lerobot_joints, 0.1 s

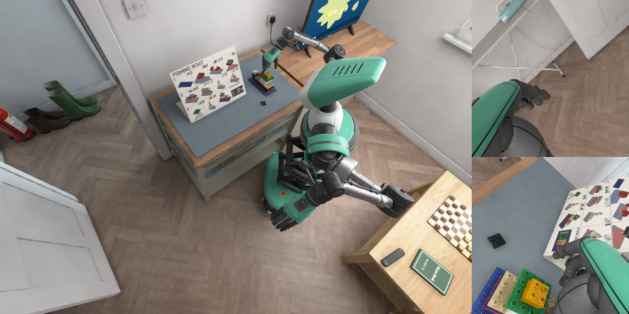R joints 115 113 -78 123 118 -78 -33, 367 -388 158, 0 -1 -100, 71 71 0, 69, tips 15 -10 124, 16 105 124, 6 43 78, -10 40 66, -22 39 59. L joints 95 145 -43 131 104 -83 33, 245 500 265, 0 1 -100, -77 -64 0, 96, tips 15 12 123, 21 -106 124, 4 -106 125, -13 -107 122, -28 -104 102. Torso joints 146. Base. Camera 436 716 1054, 4 -46 -88, -99 -16 4
{"right_j1.pos": 114.5, "right_j2.pos": 113.2, "right_j3.pos": -78.4, "right_j4.pos": 123.3, "right_j5.pos": 117.8, "right_j6.pos": -77.8, "right_j7.pos": -32.7, "right_grip.pos": 72, "right_thumb_x.pos": 14.9, "right_thumb_y.pos": -10.3, "right_thumb_z.pos": 123.6, "right_index_x.pos": 16.5, "right_index_y.pos": 104.6, "right_index_z.pos": 123.9, "right_middle_x.pos": 6.1, "right_middle_y.pos": 43.4, "right_middle_z.pos": 77.7, "right_ring_x.pos": -9.6, "right_ring_y.pos": 40.4, "right_ring_z.pos": 65.8, "right_little_x.pos": -21.6, "right_little_y.pos": 38.9, "right_little_z.pos": 59.1, "left_j1.pos": 94.8, "left_j2.pos": 145.1, "left_j3.pos": -42.8, "left_j4.pos": 130.9, "left_j5.pos": 104.3, "left_j6.pos": -82.9, "left_j7.pos": 33.3, "left_grip.pos": 100, "left_thumb_x.pos": 15.1, "left_thumb_y.pos": 12.0, "left_thumb_z.pos": 123.1, "left_index_x.pos": 21.1, "left_index_y.pos": -105.7, "left_index_z.pos": 124.2, "left_middle_x.pos": 4.0, "left_middle_y.pos": -106.3, "left_middle_z.pos": 125.3, "left_ring_x.pos": -12.5, "left_ring_y.pos": -106.8, "left_ring_z.pos": 121.6, "left_little_x.pos": -28.1, "left_little_y.pos": -104.4, "left_little_z.pos": 102.2, "t1.pos": 145.8, "forward.pos": 0.0, "left.pos": 0.0, "turn_left.pos": 0.0}

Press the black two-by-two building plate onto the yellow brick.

{"right_j1.pos": 114.5, "right_j2.pos": 113.2, "right_j3.pos": -78.4, "right_j4.pos": 123.3, "right_j5.pos": 117.8, "right_j6.pos": -77.8, "right_j7.pos": -32.7, "right_grip.pos": 75, "right_thumb_x.pos": 14.9, "right_thumb_y.pos": -12.4, "right_thumb_z.pos": 122.9, "right_index_x.pos": 16.1, "right_index_y.pos": 105.4, "right_index_z.pos": 123.3, "right_middle_x.pos": 6.4, "right_middle_y.pos": 42.9, "right_middle_z.pos": 75.3, "right_ring_x.pos": -9.6, "right_ring_y.pos": 40.5, "right_ring_z.pos": 65.9, "right_little_x.pos": -21.2, "right_little_y.pos": 38.9, "right_little_z.pos": 58.4, "left_j1.pos": 94.8, "left_j2.pos": 145.1, "left_j3.pos": -42.8, "left_j4.pos": 130.9, "left_j5.pos": 104.3, "left_j6.pos": -82.9, "left_j7.pos": 33.3, "left_grip.pos": 100, "left_thumb_x.pos": 15.1, "left_thumb_y.pos": 12.0, "left_thumb_z.pos": 123.1, "left_index_x.pos": 21.1, "left_index_y.pos": -105.7, "left_index_z.pos": 124.2, "left_middle_x.pos": 4.0, "left_middle_y.pos": -106.3, "left_middle_z.pos": 125.3, "left_ring_x.pos": -12.5, "left_ring_y.pos": -106.8, "left_ring_z.pos": 121.6, "left_little_x.pos": -28.1, "left_little_y.pos": -104.4, "left_little_z.pos": 102.2, "t1.pos": 145.8, "forward.pos": -0.1, "left.pos": 0.0, "turn_left.pos": 0.0}
